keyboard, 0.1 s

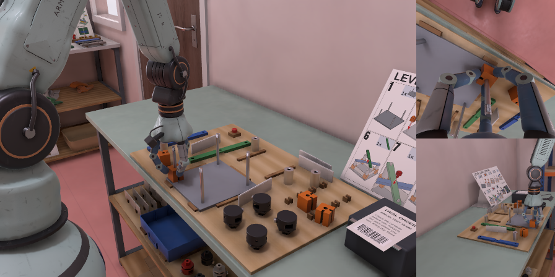R -97 467 827, 0 100 1, -54 -1 84, 29, tips 0 -19 146, 21 12 146, -21 12 146. Base. Camera 517, -1 42 91, 100 3 0

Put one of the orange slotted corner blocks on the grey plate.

> r4 z6 thumb 0 -2 0 index 2 1 0 middle -2 1 0
